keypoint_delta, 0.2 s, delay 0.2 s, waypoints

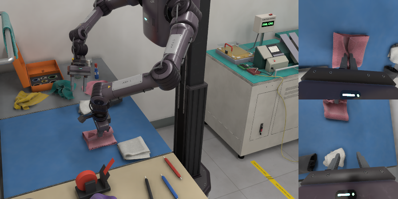R -374 818 1518, -4 87 -49, -88 -26 -40, 52. L -236 913 1257, -13 95 28, -39 -31 87, 5. Base. Camera 1744, 0 50 86, 100 1 0

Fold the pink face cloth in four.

R499500500502499501501501501 L502514489503501496498497505 B500500500
